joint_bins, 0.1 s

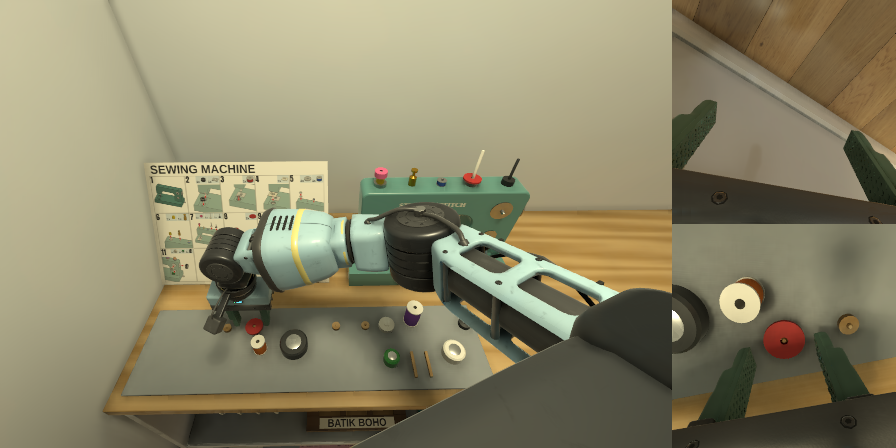R joints 91 3 -95 65 75 -77 85, 513 16 815, 0 0 -100, 36 93 0, 51. L joints 3 8 0 33 2 -15 90, 46 355 372, 3 12 -99, -100 1 -3, 110. Torso joints 466. Base. Head -22 43. Camera 152 -31 1389, 68 -27 -68, -38 -93 0

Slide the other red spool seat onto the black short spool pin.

126 127 128 126 127 129 127 119 128 128 128 128 128 128 128 255 128 128 128 128 128 128
